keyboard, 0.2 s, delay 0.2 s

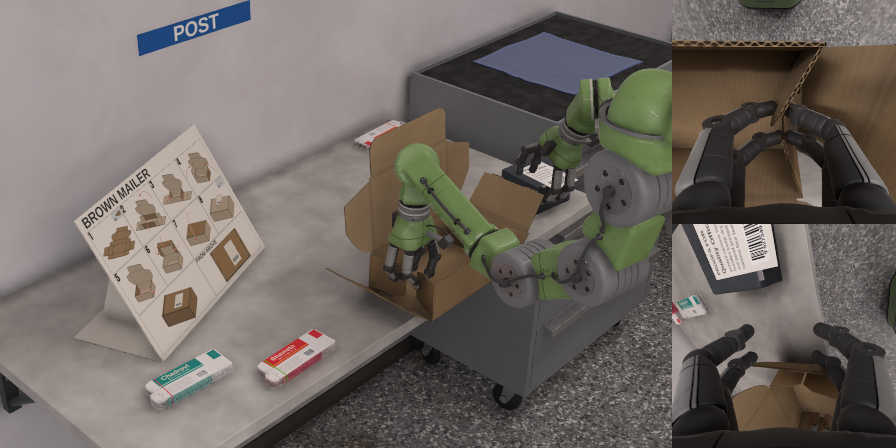R 427 1036 1906, -31 90 30, 43 41 -80, 65, tips 18 -41 147, 18 41 147, -18 41 147, -18 -42 147. L 146 1113 1654, 0 100 1, -70 0 -71, 0, tips 19 1 145, 18 -15 141, -18 -6 139, -18 8 139. Base. Camera 1161, 0 51 86, 100 0 0

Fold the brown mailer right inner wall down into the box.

R> a22 r13 s26 k2 e4
